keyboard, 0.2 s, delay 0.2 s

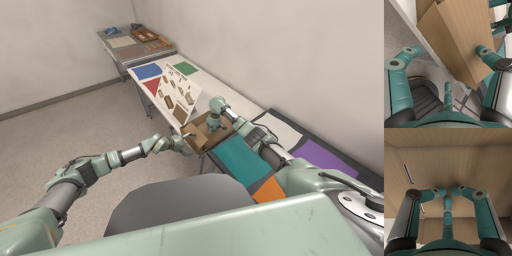R 133 689 519, -1 100 1, -99 0 -11, 11, tips 0 -13 141, 12 6 142, -12 6 142. L -24 661 401, 56 70 44, 55 -71 43, 111, tips 0 66 147, 54 -31 147, -54 -31 147. Base. Head -10 52. Camera 1502, 0 79 62, 100 0 0

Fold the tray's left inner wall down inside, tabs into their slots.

R> z17 L> a3 s2 j1 x15 thumb 0 -1 0
